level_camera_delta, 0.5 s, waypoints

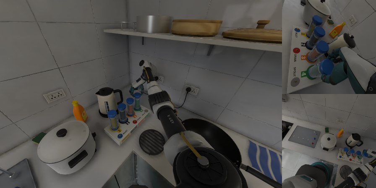R -18 463 640, 0 100 1, -96 1 -27, 51, tips 16 14 124, 24 79 126, 6 80 126, -10 40 65, -22 39 59. Base. Head -45 34. Camera 1465, 1 58 81, 100 -2 0

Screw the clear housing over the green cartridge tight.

R501500500501534500484t500521496i499490498m500490497r500500495l501501496 B500500500 E500500
